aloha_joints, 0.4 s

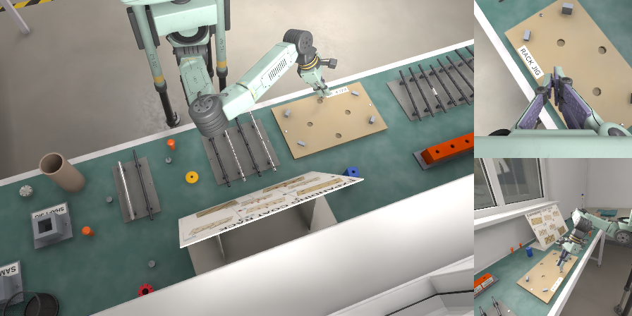R joints 9 107 -72 127 -96 79 65, 483 414 78, 28 46 -84, 85 -53 0, 3. Torso joints 590. Base. Camera 1077 -114 1094, -39 14 -91, 30 95 2
[0.164, 1.859, -1.265, 2.216, -1.670, 1.372, 1.131, 0.02, 0.590, 0.000, 0.000, 0.000]

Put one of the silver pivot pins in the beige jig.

[0.167, 1.852, -1.278, 2.223, -1.681, 1.365, 1.136, 0.00, 0.590, 0.000, 0.000, 0.000]
